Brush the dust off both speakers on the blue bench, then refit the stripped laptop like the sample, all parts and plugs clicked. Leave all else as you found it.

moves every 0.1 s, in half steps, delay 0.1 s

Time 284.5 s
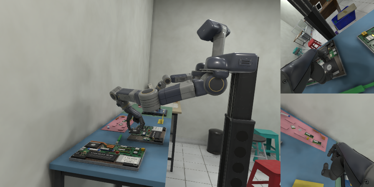C506 R527567642500600500407500537014t517527606i518567608m506544574r490540566l478539559e629503643 L498589528502600505400502507044t514481624i524423625m507420625r490457556l478458551e513535470

L509522495500510500500
L504514498t504474493i499511498m499514496
L503508496t503475493
Lt503476494
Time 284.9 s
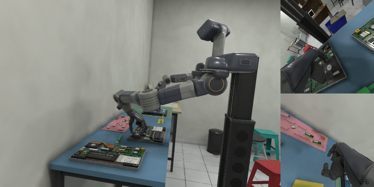C506 R527567642500600500407500537014t517527606i518567608m506544574r490540566l478539559e629503643 L501594527502600506402501518044t514481624i524423625m507420625r489457556l478458551e514535470

hold
L502498499t503475494
hold
hold
L502506499499498503500
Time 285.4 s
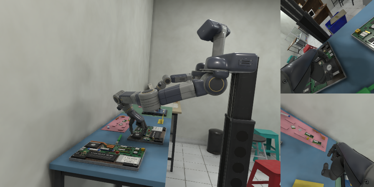C506 R527567642500600500407500537014t517527606i518567608m506544574r490540566l478539559e629503643 L501594527502600505402501518044t514481624i524423625m507420625r489457556l478458551e514535470

L504512498500496504500
L504510498500498504500
L503504496
hold
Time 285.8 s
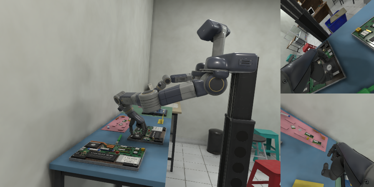C506 R527567642500600500407500537014t517527606i518567608m506544574r490540566l478539559e629503643 L501596528500600505401499517044t514481624i524423625m507420625r489457556l478458551e514536470

L502500499
hold
hold
Lt503477494i499510498m499512497r500500501
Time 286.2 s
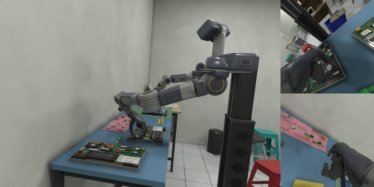C506 R527567642500600500407500537014t517527606i518567608m506544574r490540566l478539559e629503643 L501597527500600505401499517044t514481624i524423625m507420625r489457556l478458551e514536470

Lt502488497i499505499m500507498r500501502l500500502
Lt502500500i500499500m500502500r500501505l501503505
Lt501505500i500497500m499500500r500502505l501503507
Lt501505500i500497500
Lt500505500r500500502l500500504
